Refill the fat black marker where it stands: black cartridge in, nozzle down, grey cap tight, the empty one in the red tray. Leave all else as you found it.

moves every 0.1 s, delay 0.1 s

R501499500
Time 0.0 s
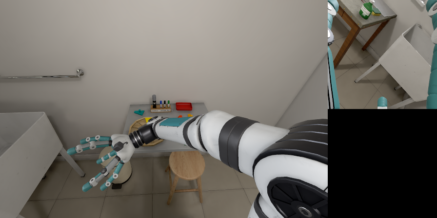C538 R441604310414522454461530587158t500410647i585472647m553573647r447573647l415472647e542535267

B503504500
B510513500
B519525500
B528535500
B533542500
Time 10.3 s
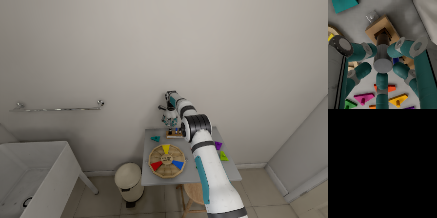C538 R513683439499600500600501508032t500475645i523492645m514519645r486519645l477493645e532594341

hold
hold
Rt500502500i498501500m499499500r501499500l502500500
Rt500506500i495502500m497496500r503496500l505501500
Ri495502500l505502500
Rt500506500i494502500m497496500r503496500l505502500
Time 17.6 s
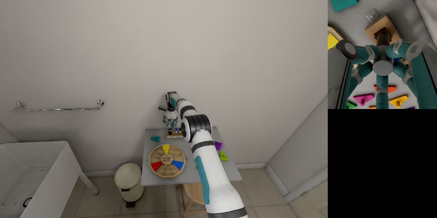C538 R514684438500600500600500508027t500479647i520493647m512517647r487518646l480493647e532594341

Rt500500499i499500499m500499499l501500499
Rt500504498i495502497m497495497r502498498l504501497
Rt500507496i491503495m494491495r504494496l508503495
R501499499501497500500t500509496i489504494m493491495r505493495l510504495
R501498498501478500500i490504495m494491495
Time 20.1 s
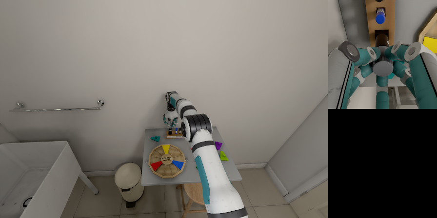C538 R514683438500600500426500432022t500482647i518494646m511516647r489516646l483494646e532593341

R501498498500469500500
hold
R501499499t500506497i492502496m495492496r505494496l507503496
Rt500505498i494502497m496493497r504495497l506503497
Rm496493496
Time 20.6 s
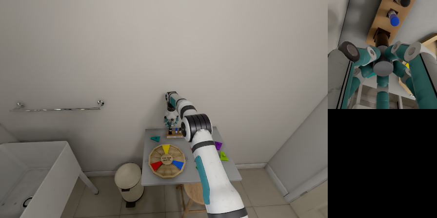C538 R514683438500600500456500410023t500482647i518494647m512516647r489516646l483495646e532593341

Rt500503499i496501499m497496498r502497499l503501499
R501499499500501500500t500501500i499500500m500499500r500499500l501500500
R501499499500503500500t500499500i500500499m500501500r500501500l499500500
R501499498500504500500i501500499
R501499498500514500500t500499499m500501499r500501499l499500499
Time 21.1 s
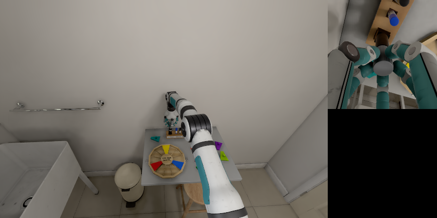C538 R514683438500600500453500412026t500480647i520493647m513518648r488517647l481494647e532593341

R501499499500533500500t500499500i501500500r499501500
R501499499500546500500t500496500i504499500m503503500r497503500l496498500
R501499499500551501500i503499500m502503500
R501498499500552501500r499501500
R501498499500551500500
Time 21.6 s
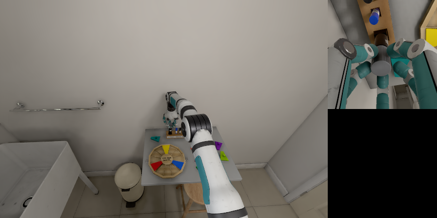C538 R514683438500600500406500465033t500476647i523492647m514520647r486520646l478493647e532593341

R501499499500551500500
R501499498500552500500m500499500
R501499499500552500500r499500500
R501499499500551500500
R501499499500551500500
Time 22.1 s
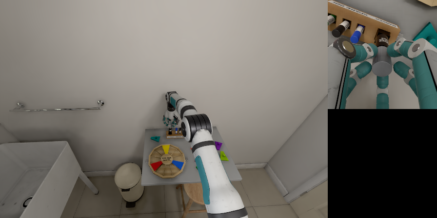C538 R514683438500600500425500566033t500476647i523492647m515520647r486520646l477493647e532593341

R501498499500552500500
R501499498500552500500
R501499498500551501500
R501498499500551501500
R501499499500551500500
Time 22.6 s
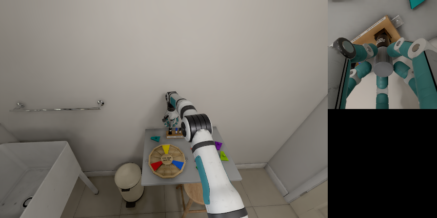C538 R514683438500600500513500599033t500476647i523492647m515520647r485520646l477493647e532593341

R501499499500552500500
R501499499500552500500
R501499499500551500500
R501499499500551500500
R501498499500552500500
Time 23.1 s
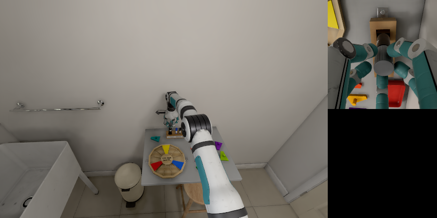C538 R514683438500600500589500545033t500476647i523492647m515520647r485520646l477493647e532594341

R501498499500542500500
R501499498500521500500
R501499498
hold
hold
Rt500504500i497501500m498497500r502498500l503501500
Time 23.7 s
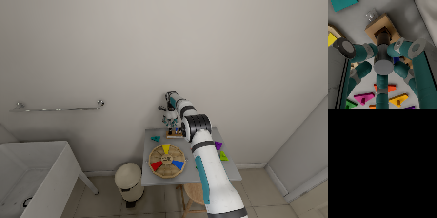C538 R514683438500600500600500508033t500476647i523492647m515520647r485520646l477493647e532594341

Rt500506500i495502500m497496500r503496500l505502500
Rt500506500m496495500l505502500
Rt500506500i495502500m496495500r503496500l506502500
Rt500501499i499500500m500499499r503496500l506502500
Rt500504498i496501498m497496497r502497498l504501498
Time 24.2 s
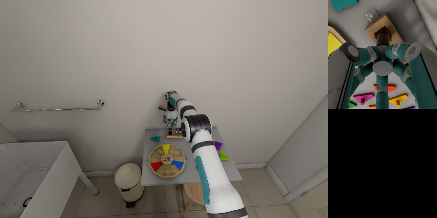C538 R514683438500600500600500508024t500481648i519494648m512517648r488517647l482494648e532594341

Rt500507496i492503495m494491494r504494495l508502495
Rt500507497m494492496r503495496l506502496
R501499499501490500500i493502496l506502496
R501498499501470500500i494502497
R501498499500454500500r504495497
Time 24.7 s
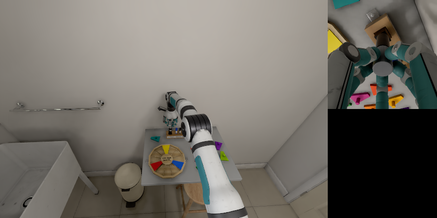C538 R514683438500600500598500520023t500482647i518494646m511517647r488516646l482494647e532593341

R501499499500448500500t500506497i493502497m495492496r505494497l508503496
R501499499500448500500t500507496i491502496m495490495r506493496l509503495
R501498499500448500500t500508496m494490495r507493496l509504495
R501498499500447500500
R501498498500447500500
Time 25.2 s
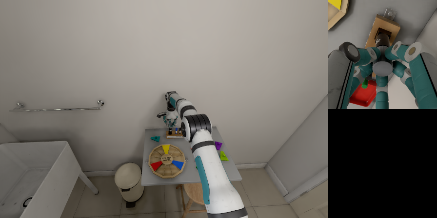C538 R514683438500600500529500596022t500482647i518494646m511516647r488516646l482494646e532593341

R501499498500448500500
R501499499500448500500
R501499499500448500500
R501499498500448500500
R501498498500447500500
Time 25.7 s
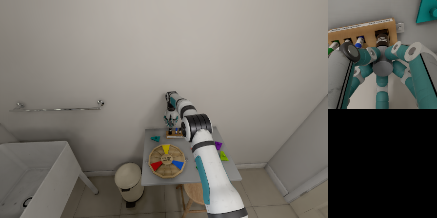C538 R514683438500600500436500576022t500482647i518494646m511516647r488516646l482494646e532593341

R501498499500447500500
R501498499500448500500
R501499498500448500500
R501499498500448500500
R501499499500448500500
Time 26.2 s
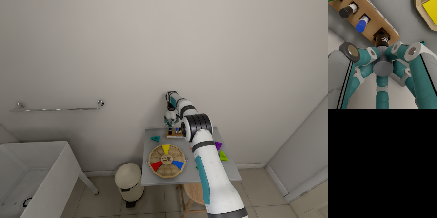C538 R514683438500600500400500497022t500482647i518494646m511516647r488516646l482494646e532593341

R501499499500447500500
R501498499500447500500
R501498499501448500500
R501499499501458500500
R501499498500478500500
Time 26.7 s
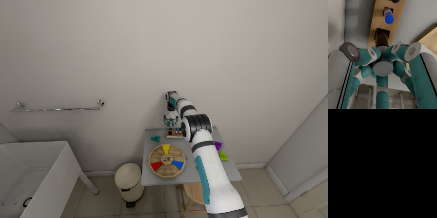C538 R514683438500600500451500413022t500482647i518494646m511516647r488516646l482494646e532593341

Rt500506497i493501497m495491495r506494496l507503497
Rt500505498i494501498m496492496r505495497l506503498
hold
R501499499500501500500t500503498i496501498m497496497r503497498l503502498
R501499499500502500500t500501500i499500500m499500500r500499500l500500499
